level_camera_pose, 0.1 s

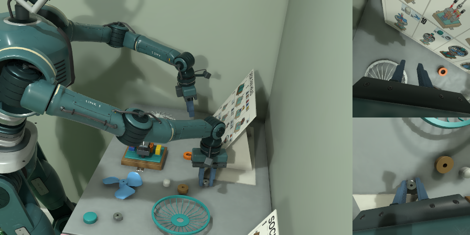R 168 867 1209, 0 100 0, -100 0 -9, 24. L 117 771 1535, 21 98 3, 16 0 -99, 32. Base. Camera 882, 4 46 89, 100 -8 0
R542717552500600500400500491024 L529693634521598503516500401032 B500500500

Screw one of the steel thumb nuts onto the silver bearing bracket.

R540711553500600500401500489000
